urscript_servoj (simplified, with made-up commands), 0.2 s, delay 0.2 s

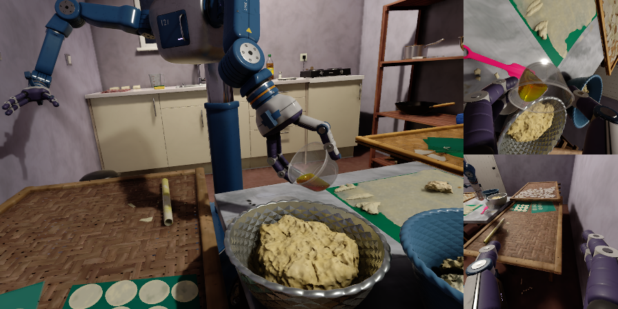R joints 113 44 82 64 -61 -58, 598 -317 249, 50 79 -37, 84 -54 -3, 126, tips 0 -75 146, 12 74 147, -12 74 147. L joints 103 39 64 -68 -42 -72, 499 662 142, -13 55 -82, 1 83 55, 78, tips 0 50 145, 12 -43 147, -12 -47 147. Torso joints 788. Camera 989 829 321, -78 -56 -29, -57 82 -6
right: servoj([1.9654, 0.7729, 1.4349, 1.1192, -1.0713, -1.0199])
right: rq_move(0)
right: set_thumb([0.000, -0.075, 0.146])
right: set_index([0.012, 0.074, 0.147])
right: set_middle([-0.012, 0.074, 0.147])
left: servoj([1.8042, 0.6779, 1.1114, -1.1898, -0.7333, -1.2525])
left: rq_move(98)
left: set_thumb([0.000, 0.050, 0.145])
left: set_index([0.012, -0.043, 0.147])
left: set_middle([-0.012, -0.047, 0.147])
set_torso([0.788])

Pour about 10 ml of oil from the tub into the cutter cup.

right: servoj([1.9676, 0.7743, 1.4384, 1.1186, -1.0696, -1.0219])
left: servoj([1.7072, 0.5846, 0.9999, -1.1386, -0.8700, -1.2787])
left: rq_move(128)
left: set_thumb([0.000, 0.045, 0.145])
left: set_index([0.012, -0.039, 0.146])
left: set_middle([-0.012, -0.042, 0.147])
